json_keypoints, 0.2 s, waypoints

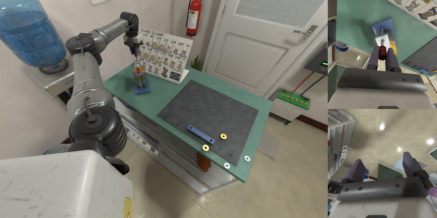R 479 -336 299, 0 0 -100, 0 -100 0, 94. L 85 879 230, 1 2 -100, 92 -40 0, 20. Base. Head 83 53. Camera 169 74 672, 7 60 -80, 99 -12 0
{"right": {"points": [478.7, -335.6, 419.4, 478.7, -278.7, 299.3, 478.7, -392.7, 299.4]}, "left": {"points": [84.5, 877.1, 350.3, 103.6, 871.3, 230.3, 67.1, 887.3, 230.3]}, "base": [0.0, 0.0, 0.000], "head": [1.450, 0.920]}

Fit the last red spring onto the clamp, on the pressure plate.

{"right": {"points": [479.0, -335.1, 419.5, 479.1, -278.2, 299.4, 479.1, -392.2, 299.5]}, "left": {"points": [84.6, 877.1, 343.6, 94.5, 875.3, 223.6, 76.2, 883.3, 223.7]}, "base": [0.3, -0.2, -0.001], "head": [1.448, 0.920]}
